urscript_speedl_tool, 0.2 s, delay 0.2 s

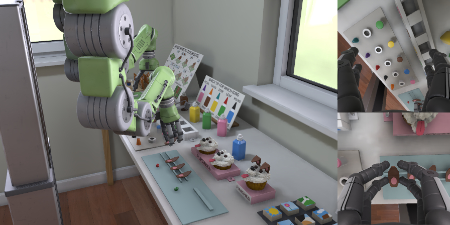R 5 569 1136, 15 99 5, 35 0 -94, 13, tips 18 -15 146, 18 15 146, -18 17 147, -18 -18 148. L -99 472 1494, 0 100 0, 99 0 -16, 126, tips 18 74 147, 18 -74 147, -18 -74 147, -18 74 147. Base. Camera 639, -1 37 93, 100 2 0

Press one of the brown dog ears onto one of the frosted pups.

speedl(in_tool([0.127, 0.021, -0.051, -0.01, 0.94, -0.01]), a=5) # right
rq_move(228) # right
set_thumb([0.000, 0.000, 0.000]) # right
set_index([0.000, 0.000, 0.000]) # right
set_middle([0.000, -0.006, -0.003]) # right
set_ring([0.000, 0.005, -0.002]) # right
speedl(in_tool([0.000, 0.000, 0.000, 0.00, 0.00, 0.00]), a=5) # left
rq_move(0) # left
set_thumb([0.000, 0.000, 0.000]) # left
set_index([0.000, 0.000, 0.000]) # left
set_middle([0.000, 0.000, 0.000]) # left
set_ring([0.000, 0.000, 0.000]) # left
set_base([0.000, 0.000, 0.00])
